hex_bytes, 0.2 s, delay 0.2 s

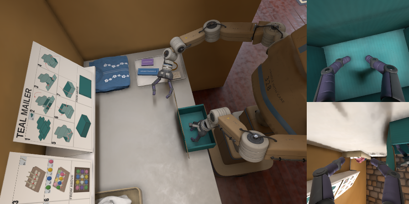R -42 995 559, -27 50 -82, 95 -1 -32, 65, tips 0 -41 146, 0 41 146. L 135 1123 352, -39 92 1, 3 0 100, 37, tips 0 27 146, 0 -27 147. Base. Camera 1942, -8 89 46, 100 9 0

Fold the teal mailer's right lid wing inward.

7F88018078008008007A7800800800800800800800800800800800800B7280080080080080F7F6800800800
